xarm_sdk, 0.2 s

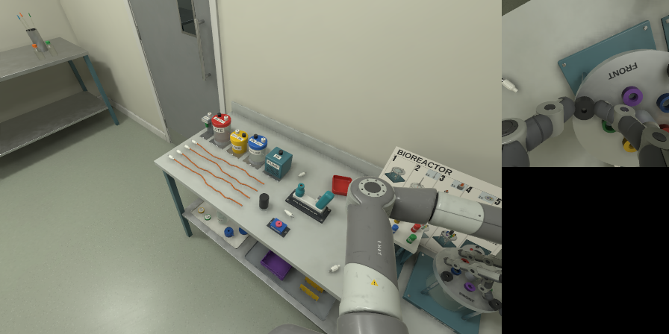R 385 -382 171, 1 0 -100, 77 64 0, 20, tips 0 -24 176, 30 126 155, 0 19 177, -30 126 156. Base. Camera 17 180 875, 67 20 -71, 28 -96 0
arm.set_servo_cartesian([385.1, -381.6, 171.2, 179.8, 0.2, 129.9])
arm.set_gripper_position(113)
arm.move_thumb(0.0, -24.1, 175.7)
arm.move_index(30.3, 126.2, 155.4)
arm.move_middle(0.0, 19.4, 177.2)
arm.move_ring(-30.3, 126.1, 155.6)
base.move(0.0, 0.0, 0.0)

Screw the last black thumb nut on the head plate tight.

arm.set_servo_cartesian([386.9, -383.1, 173.1, 178.7, 0.3, 137.9])
arm.set_gripper_position(128)
arm.move_thumb(0.0, -26.1, 175.7)
arm.move_index(30.3, 126.5, 155.2)
arm.move_middle(0.0, 21.4, 177.2)
arm.move_ring(-30.3, 126.7, 155.7)
